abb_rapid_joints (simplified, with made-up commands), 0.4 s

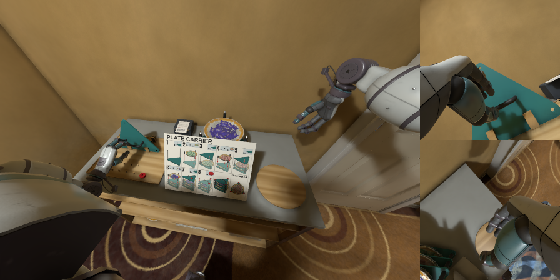R joints 93 40 -81 79 93 -94 102, 748 -171 291, -34 63 -70, 30 -63 -71, 44, tips 22 26 153, 30 90 154, 6 90 154. L joints 66 95 -124 108 -77 -79 161, 414 651 121, 86 19 -48, -47 -10 -88, 29, tips 22 -34 154, 29 -82 155, 6 -83 154. Torso joints 558. Base. Head 22 46. Camera 117 30 709, 65 26 -72, 37 -93 0
T_ROB_R: MoveAbsJ [93.0,39.8,-80.7,78.7,92.7,-93.9,101.8], v10, fine, tool0;
T_ROB_R: g_MoveTo 44.0;
T_ROB_R: Set_thumb [21.7,25.6,153.0];
T_ROB_R: Set_index [30.3,89.8,154.5];
T_ROB_R: Set_middle [5.8,90.2,154.2];
T_ROB_L: MoveAbsJ [65.7,94.6,-123.8,107.8,-77.0,-79.2,161.3], v10, fine, tool0;
T_ROB_L: g_MoveTo 28.9;
T_ROB_L: Set_thumb [21.8,-33.5,153.6];
T_ROB_L: Set_index [29.3,-82.3,155.0];
T_ROB_L: Set_middle [5.9,-83.4,154.4];
Set_torso [557.5];
Set_base [0.0,0.0,0.0];
Set_head [22.0,45.7];

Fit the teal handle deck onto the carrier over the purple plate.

T_ROB_R: g_MoveTo 43.9;
T_ROB_R: Set_thumb [21.5,25.7,153.0];
T_ROB_R: Set_index [30.3,89.7,154.5];
T_ROB_R: Set_middle [5.9,91.1,154.2];
T_ROB_L: MoveAbsJ [65.6,91.3,-122.6,104.3,-75.0,-77.9,161.5], v100, fine, tool0;
T_ROB_L: g_MoveTo 23.6;
T_ROB_L: Set_thumb [20.9,-35.6,153.6];
T_ROB_L: Set_index [29.3,-79.7,155.0];
T_ROB_L: Set_middle [5.9,-80.7,154.4];
Set_base [0.2,0.0,0.0];
